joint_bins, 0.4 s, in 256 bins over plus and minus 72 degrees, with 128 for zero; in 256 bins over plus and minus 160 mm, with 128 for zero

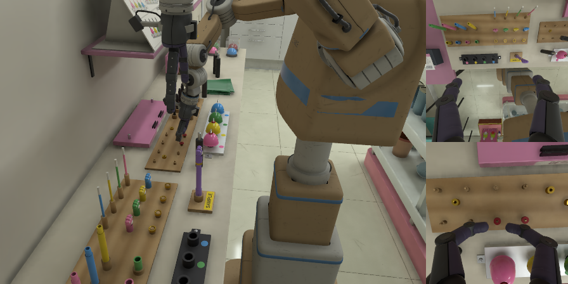R joints 80 19 -119 86 -53 -19 -108, 422 -199 45, 21 -2 -98, -9 -100 0, 27, tips 0 -22 130, 0 22 131. L joints 135 30 -107 111 -83 38 -102, 342 226 409, 0 0 -100, 0 -100 0, 126, tips 0 75 146, 0 -74 147. Torso joints 625. Base. Camera 216 854 677, 7 -85 -52, -99 -10 3

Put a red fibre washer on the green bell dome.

127 127 128 126 129 128 127 55 128 128 128 128 128 128 128 128 128 128 128 128 128 255 128 128 128 128 128 128 128 128 128 128
